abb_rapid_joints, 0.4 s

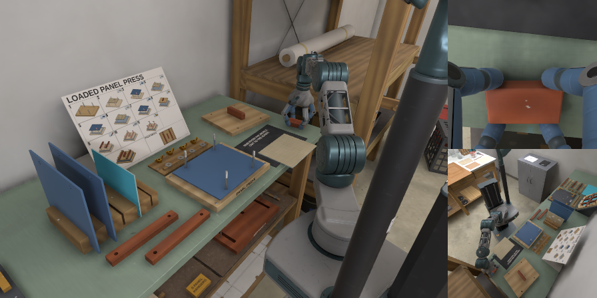R joints 47 -8 46 61 0 73 -13, 562 -431 23, 0 0 -100, 90 -43 0, 63, tips 0 -41 156, 41 0 157, 0 41 157, -41 0 157. Torso joints 545. Base. Camera -192 619 666, 65 -54 -54, -63 -78 2
MoveAbsJ [46.9,-8.3,45.9,60.9,-0.1,73.5,-12.9], vmax, fine, tool0;
g_MoveTo 63.5;
Set_thumb [0.0,-41.2,156.3];
Set_index [41.3,0.0,156.6];
Set_middle [0.0,41.3,156.8];
Set_ring [-41.5,0.0,157.1];
Set_torso [544.8];
Set_base [0.0,0.0,0.0];

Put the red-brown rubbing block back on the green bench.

MoveAbsJ [46.9,-8.7,45.5,62.2,0.9,72.1,-13.0], vmax, fine, tool0;
g_MoveTo 86.8;
Set_thumb [0.0,-54.3,156.9];
Set_index [54.0,0.0,157.2];
Set_middle [0.0,54.0,157.0];
Set_ring [-54.7,0.0,157.2];
